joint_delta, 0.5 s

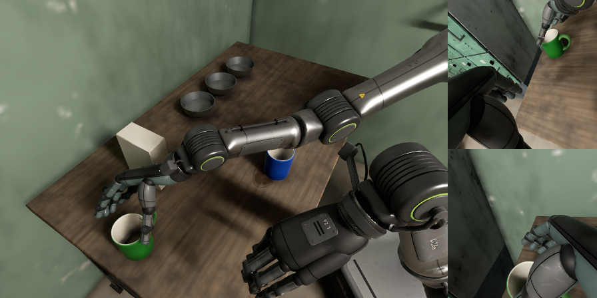R joints 64 6 40 -1 -47 74, 1004 -121 127, 48 52 -71, 74 -67 0, 108, tips 18 -8 148, 25 118 149, 4 119 149, -15 119 145, -33 118 125. L joints 51 -11 100 -15 -112 11, 707 46 180, 0 0 -100, -100 0 0, 114, tips 18 13 147, 25 -124 148, 5 -124 149, -15 -125 145, -33 -123 122. Torso joints 615. Camera 858 194 657, -16 -66 -73, -97 23 0

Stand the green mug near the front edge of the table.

R488496491493520503486t500508500i500491500m500492500r500492500l500492504
